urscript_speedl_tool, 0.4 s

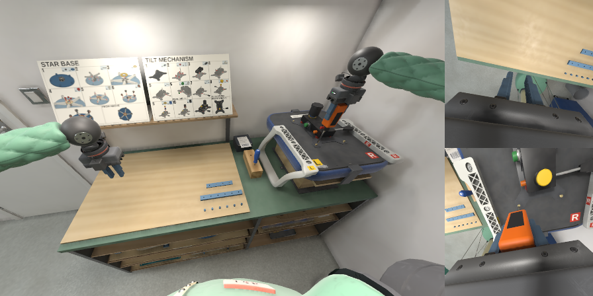R 479 340 561, 0 100 -1, 99 0 17, 42. L -416 473 353, 0 100 0, 99 0 16, 26. Base. Head -6 43. Camera 1533, 0 69 73, 100 0 0

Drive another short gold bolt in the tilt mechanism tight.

speedl(in_tool([0.001, -0.002, 0.021, 0.00, 0.00, 0.00]), a=5) # right
rq_move(181) # right
speedl(in_tool([0.000, 0.000, 0.000, 0.00, 0.00, 0.00]), a=5) # left
rq_move(195) # left
set_base([0.000, 0.000, 0.000])
set_head([0.00, 0.00])
